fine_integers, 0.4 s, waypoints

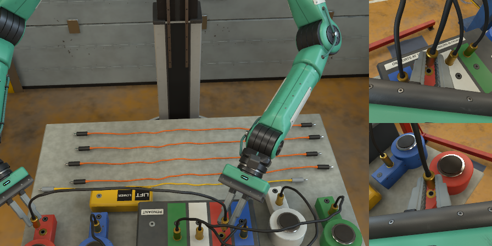R 725 -390 102, 61 59 -53, 70 -71 0, 15. L 779 83 147, 71 -48 -51, -57 -82 -1, 15. Base. Camera 1355 -41 1108, -68 3 -73, 5 100 0
72487,-38972,10158,-22804,-9379,-12726,1528,77917,8342,14750,23920,-7513,13612,1528,0,0,0

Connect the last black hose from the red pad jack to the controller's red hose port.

71919,-38429,8055,-22799,-9380,-12734,36,77633,8053,12603,23911,-7507,13615,31,-12,-10,-2
